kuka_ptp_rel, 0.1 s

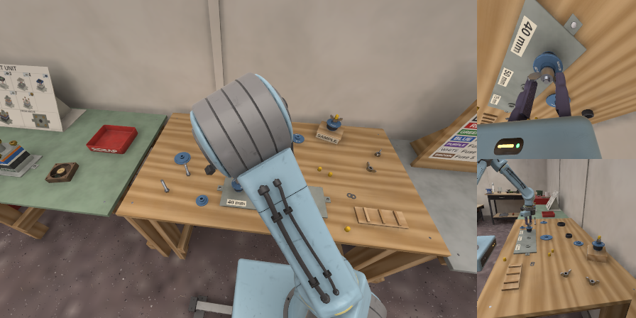R joints -62 34 -38 115 19 49 32, 432 256 85, -1 0 -100, 64 77 0, 32. Torso joints 508. Base. Camera 17 194 653, 65 8 -76, 12 -99 0

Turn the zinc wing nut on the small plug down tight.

PTP_REL {A1 1.77, A2 -1.12, A3 3.21, A4 -0.20, A5 -3.17, A6 -0.48, A7 -7.59}
GRIP(32.1)
